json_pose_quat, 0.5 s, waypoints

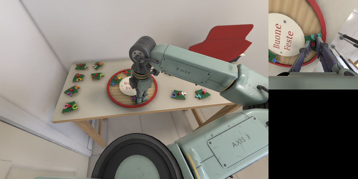R 537 -4 34, 0 0 -100, -84 -54 0, 19. Camera 231 5 471, 62 4 -78, 6 -100 0
{"arm": {"position": [0.537, -0.004, 0.034], "rotation": [0.002, 0.878, -0.479, -0.001], "gripper": 0.019}}

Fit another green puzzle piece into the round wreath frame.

{"arm": {"position": [0.540, -0.022, 0.069], "rotation": [0.001, 0.865, -0.502, -0.001], "gripper": 0.030}}
